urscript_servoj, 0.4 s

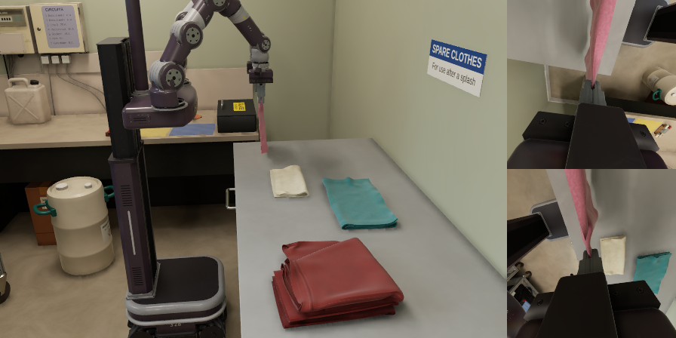R joints -30 33 -2 106 0 43 -57, 416 18 1086, 0 0 -100, 100 -5 0, 3. L joints 6 23 8 112 0 38 -98, 423 226 1085, -1 0 -100, -100 4 1, 5. Torso joints 814. Base. Camera 224 -1796 1534, 8 92 -38, 100 -9 -2
servoj([-0.5265, 0.5832, -0.0275, 1.8430, 0.0009, 0.7456, -0.9992]) # right
rq_move(247) # right
servoj([0.1011, 0.3949, 0.1340, 1.9546, 0.0043, 0.6648, -1.7180]) # left
rq_move(242) # left
set_torso([0.814])
set_base([0.000, 0.000, 0.0000])

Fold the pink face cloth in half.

servoj([-0.5272, 0.5826, -0.0280, 1.8421, 0.0011, 0.7495, -0.9900]) # right
rq_move(251) # right
servoj([0.1016, 0.3941, 0.1347, 1.9561, 0.0033, 0.6635, -1.7159]) # left
rq_move(246) # left
